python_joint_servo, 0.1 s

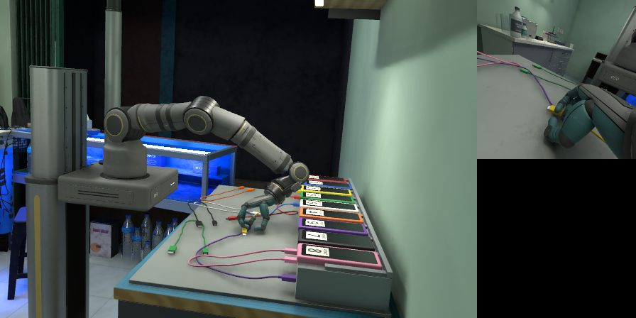R joints 16 73 29 58 123 -104 14, 481 -143 866, -1 -52 -86, -97 -21 14, 5, tips 14 27 90, 15 51 91, 5 36 62. Torso joints 587. Base. Camera 618 -1252 1250, -16 97 -17, 98 17 6
arm.servo_j([0.285, 1.272, 0.498, 1.018, 2.146, -1.812, 0.243])
arm.gripper.move(0.005)
arm.move_thumb(0.014, 0.027, 0.090)
arm.move_index(0.015, 0.051, 0.091)
arm.move_middle(0.005, 0.036, 0.062)
torso.move(0.587)
base.move(0.000, 0.000, 0.000)

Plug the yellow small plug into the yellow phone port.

arm.servo_j([0.292, 1.264, 0.499, 1.043, 2.148, -1.804, 0.254])
arm.gripper.move(0.006)
arm.move_index(0.014, 0.053, 0.092)
